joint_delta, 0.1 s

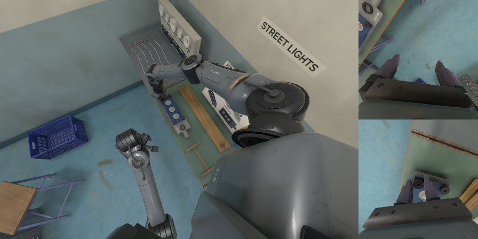R joints 57 36 -90 40 -56 -1 -78, 519 -434 856, 0 0 -100, -15 -99 0, 31. L joints 14 -7 -45 99 12 -115 34, 389 -53 1056, 0 0 -100, 0 100 0, 94. Torso joints 618. Base. Camera 183 -50 1725, 15 -31 -94, -91 -42 0

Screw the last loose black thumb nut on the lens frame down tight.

R529501414520528545277500 B500500500
